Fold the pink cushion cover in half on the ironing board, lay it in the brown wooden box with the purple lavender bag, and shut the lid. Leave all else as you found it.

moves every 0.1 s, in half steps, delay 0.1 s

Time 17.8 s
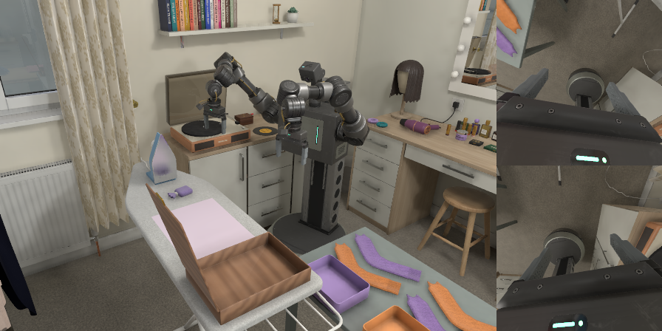C526 R461672707500600500424500566110e474600769 L545662596500600500424500565110e594603636

hold
R500496500 L500496500
R500490500e500490500 L500490500e500490500
R500480500e500480500 L500480500e502480498
R500470500e498470500 L502470500e502468498
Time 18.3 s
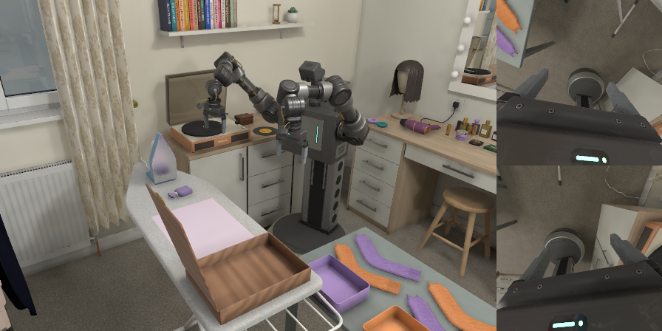C526 R461672707500600500424500566110e474600769 L545662596500600500424500566110e593602636

R502462500e500462500 L502462500e500462500
R502452500e502454500 L500452500e496456504
R500444500e506450499 L500444500e491454509
R500446500e504452500 L500444502e491454509
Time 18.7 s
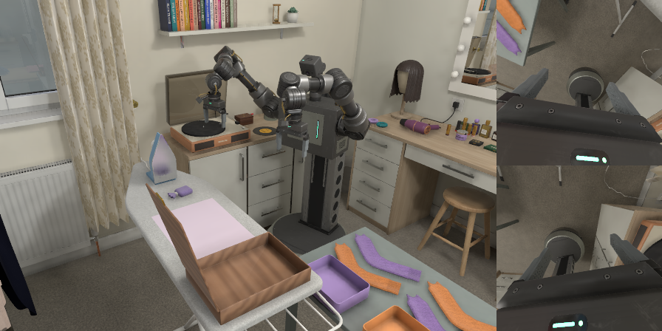C526 R461664706500600500424500566110e474592768 L545654596500600500424500565110e593595637

R500452500e502454500 L500452502e496454504
R500458502e500458500 L500458500e500456500
R500460500e498458500 L500460498e502458498
R500458500e498458500 L500458498e500458498
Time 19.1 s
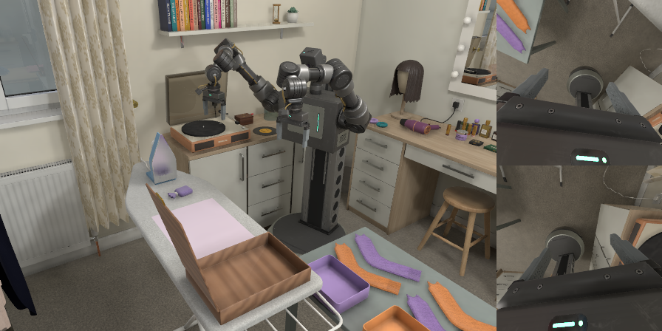C526 R461654706500600500424500565110e475583768 L545644596500600500424500565110e592586638

R500456500e500456500 L500456500e500456500
R500456500e500456500 L500456500e502456500
R502454500e500456500 L500454502e500456500
R502456500e498456500 L500456500e502456498
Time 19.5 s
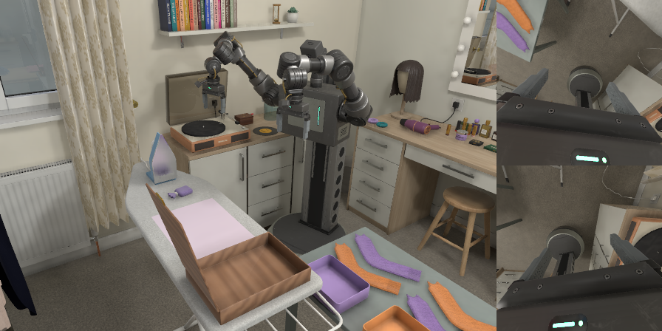C526 R461645706500600500424500566110e474574768 L545635596500600500424500565110e592577638

R500456500e500454500 L500456500e502454498
R500454502e500454500 L500454500e500454500
R500454502e500454500 L502454500e498456502
R500452500e502454500 L502452500e498456502
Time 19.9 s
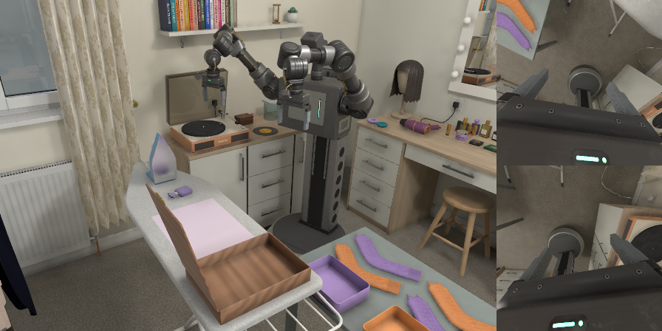C526 R461635707500600500424500565110e474565768 L545625596500600500424500565110e592568638

R500456500e500456500 L500456500e502456498
R502456500e500456500 L500456500e500454500
R500458500e498458500 L500458500e500456500
R500456500e500456500 L500456500e500456500
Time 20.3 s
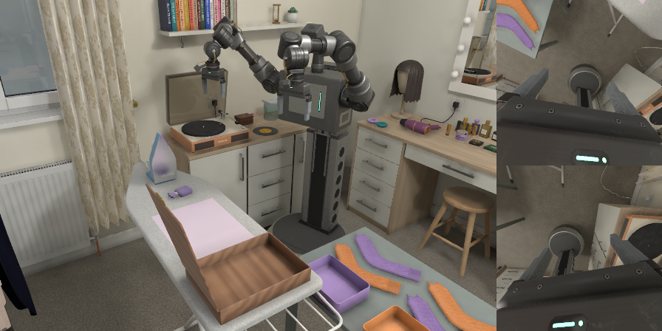C526 R461626707500600500424500566110e474555768 L545616596500600500424500565110e592559638

R500456500e500456500 L500458500e502456498
R500454500e500454500 L500454500e500456500
R502456500e498456500 L500456500e500456498
R502460500e496458500 L500460500e505456495
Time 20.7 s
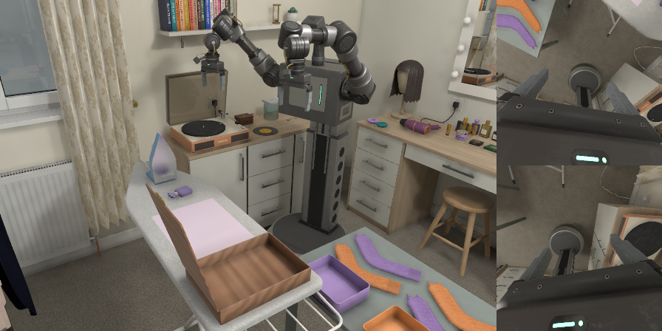C526 R461616706500600500424500566110e474546768 L545607596500600500424500565110e592549638

R500466500e494460501 L500466500e511456489
R500476500e496470500 L502474500e509468491
R500486500e498484500 L502486500e504484496
hold
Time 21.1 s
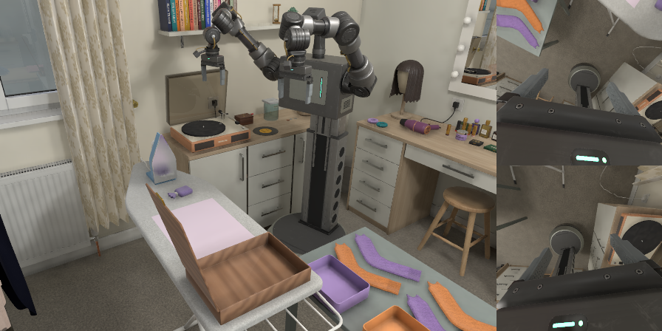C526 R461611707500600500425500566110e473539768 L545601596500600500424500565110e594541636

hold
hold
hold
hold
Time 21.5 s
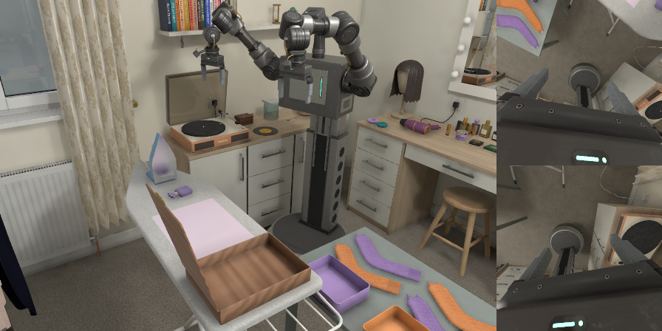C526 R461610706500600500424500566110e473538768 L545600596500600500424500565110e594541636

B501500501
B506500503
B514500506
B523500510
B531500514
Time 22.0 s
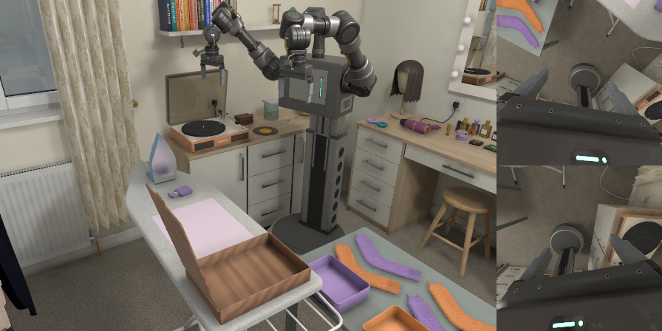C526 R460610704500600500424500565110e472538766 L545600594500600500424500565110e593541634

B537501517
B544501520
R502500498 B551501522
B557501524
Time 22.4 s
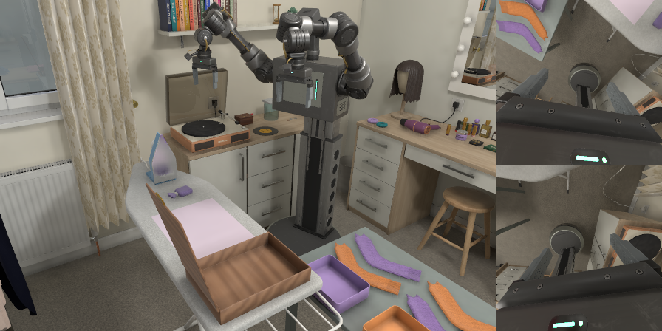C526 R452610685500600500421500561110e461538748 L542600579500600500421500561110e589541622

B562502527
B566502529
B568502529
B571502530
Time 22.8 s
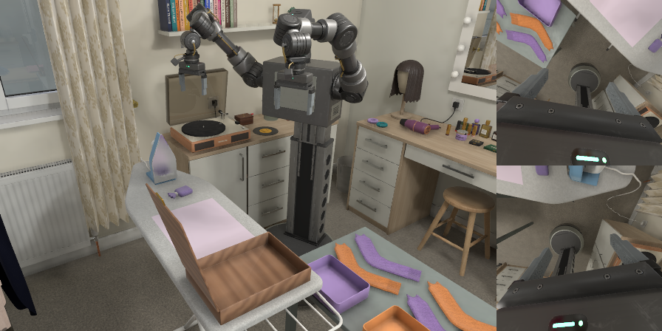C526 R443610659500600500417500556110e446538717 L539600559500600500417500556110e582541602

R502498500 B572502531
L502498502 B572502531
L502500500 B572502531
B572502532
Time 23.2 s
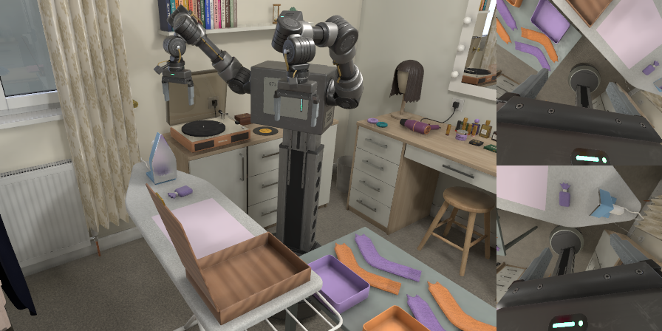C526 R433610622500600500412500548110e430538680 L538600531500600500412500548110e577541578

B570502531
B566502529
B561502526
B556502524
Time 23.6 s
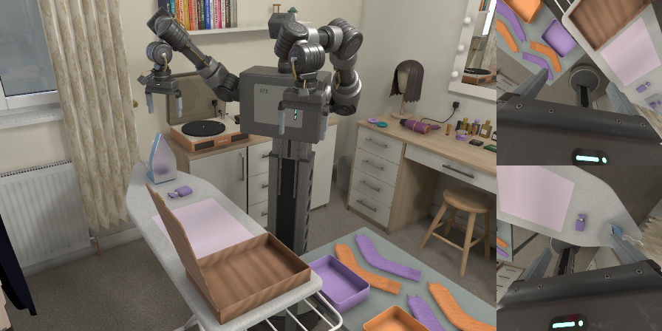C526 R425610578500600500408500539110e418538642 L539601499500600500408500539110e574541553

B552501522
B546501519
R500498504 L498498502 B539501516
B531501514
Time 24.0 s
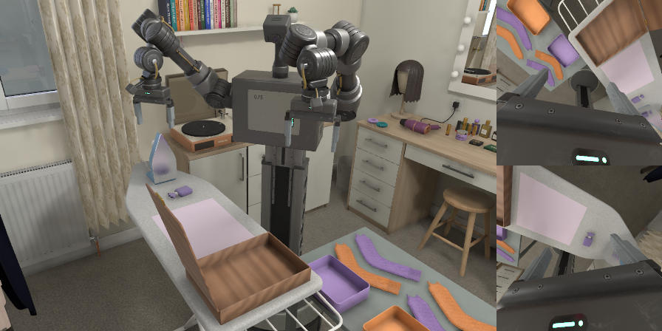C526 R423610550500600500406500533110e412538613 L542600479500600500405500533110e573541535

B524501510
B516501506
R501498506 B508500503
hold
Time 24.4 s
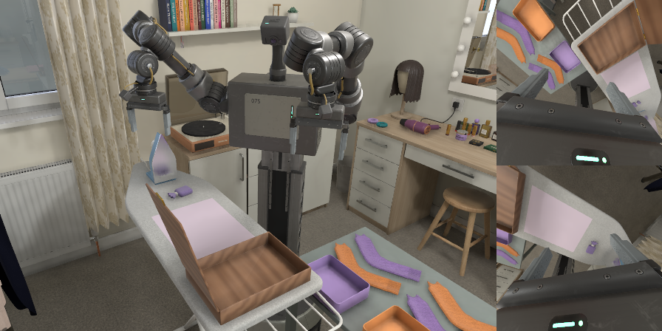C526 R423610536500600500404500530110e409538599 L544600468500600500404500529110e572541526

hold
hold
hold
hold
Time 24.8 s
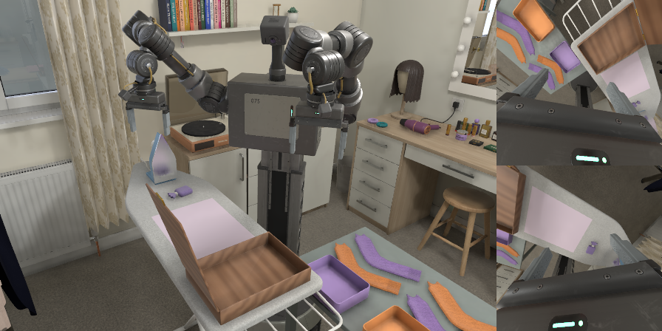C526 R422610537500600500404500530110e409538598 L544600469500600500404500530110e572541525

hold
hold
hold
R506518497500462500484 L488526520500514500484e534492500
